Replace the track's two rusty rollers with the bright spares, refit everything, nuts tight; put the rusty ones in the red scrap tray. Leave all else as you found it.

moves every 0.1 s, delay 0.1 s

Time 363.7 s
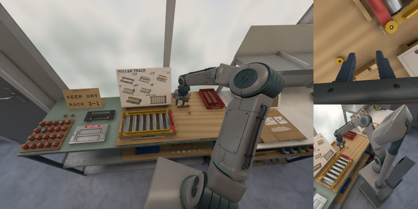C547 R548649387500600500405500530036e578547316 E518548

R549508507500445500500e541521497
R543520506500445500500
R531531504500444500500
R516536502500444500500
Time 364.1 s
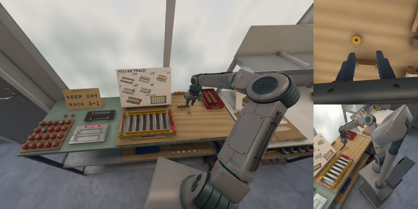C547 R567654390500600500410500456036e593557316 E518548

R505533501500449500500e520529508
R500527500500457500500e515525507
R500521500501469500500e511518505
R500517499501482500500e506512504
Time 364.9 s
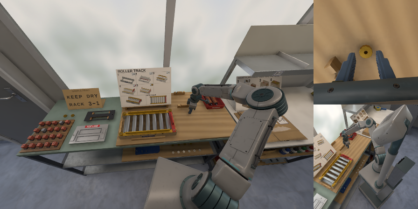C547 R569670390500600500466500406036e600569319 E518548

hold
R501506500
R501512500
R501514500
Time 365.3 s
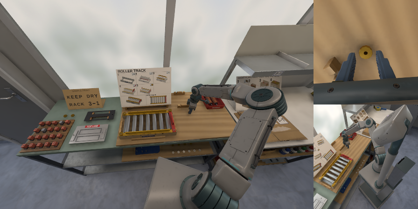C547 R570673390500600500467500406036e600570320 E518548

R500512500
R500507499
hold
R501500500
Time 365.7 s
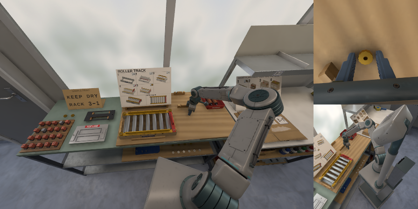C547 R569676390500600500467500406036e600572321 E518548

R501500500500500500483
R500500500
hold
hold
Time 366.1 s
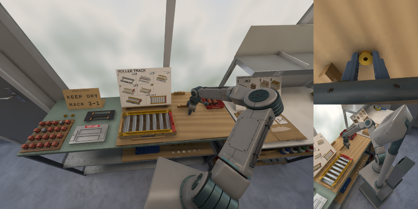C547 R570676390500600500467500406023e600572321 E518548

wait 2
R500491500
R500481500500498500500
R500469500500491500500
R500461499500481500500e504486487
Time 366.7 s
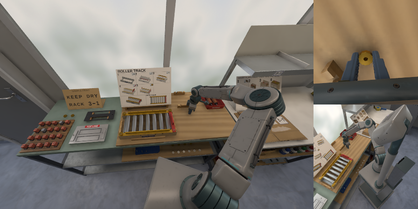C547 R570671390500600500468500405023e600568319 E518548

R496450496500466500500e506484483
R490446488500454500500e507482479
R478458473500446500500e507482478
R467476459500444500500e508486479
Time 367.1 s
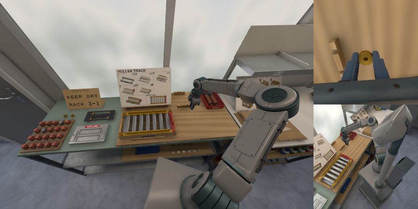C547 R567652387500600500518500402023e603561311 E518548

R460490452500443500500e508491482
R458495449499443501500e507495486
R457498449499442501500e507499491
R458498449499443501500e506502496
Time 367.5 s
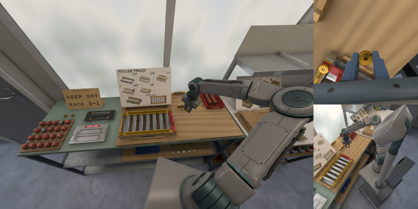C547 R551647368500600500583500444023e606558305 E518548

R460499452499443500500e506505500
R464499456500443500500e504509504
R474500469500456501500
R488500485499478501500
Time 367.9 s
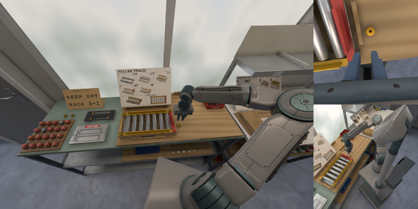C547 R536646349501600501598499520019e607561305 E518548

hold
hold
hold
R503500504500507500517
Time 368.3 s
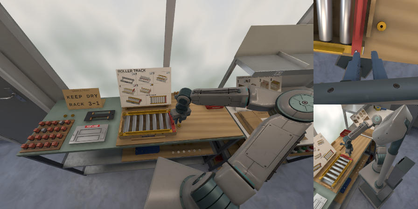C547 R534647348500600500596500530019e607561306 E518548

R507501508500515500500
R511502513500529500500
R513504516500541500500
R515510519500550499500e491490500
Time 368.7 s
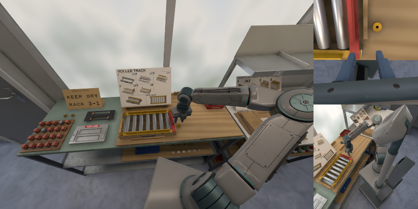C547 R537647350500600500600500510036e607560305 E518548

R516517519500554500500e491493503
R513526515500555500500e489495507
R507531509500555500500e485495511
R502531503500554499500e483496512
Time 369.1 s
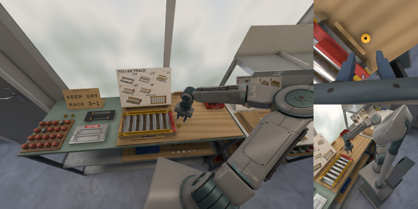C547 R543655358500600500575500434036e601556307 E518548

R500527501500552499500e483495511
R501522499500543499500
R500518499500532500500
R500515500500518500500
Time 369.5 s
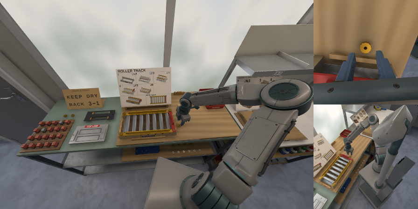C547 R543666358500600500519500402036e595554311 E518548

R500513500500508500500
R500508500
hold
hold
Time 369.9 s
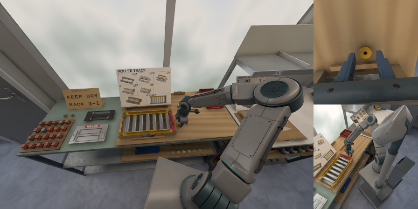C547 R543670358500600500507500400036e594555313 E518548

R500506500
R499513500
R499516500
R499512500
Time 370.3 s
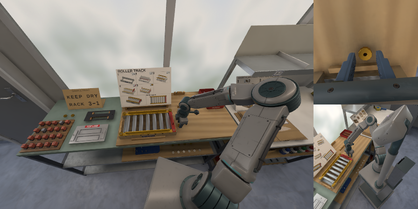C547 R543673358500600500508500400036e594558316 E518548

R500507499
hold
hold
R500500500501500500483
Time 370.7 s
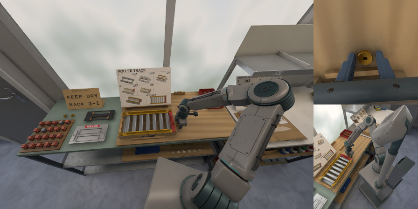C547 R543676358500600500508500400036e593558317 E518548

hold
R500500500500500500500
hold
hold
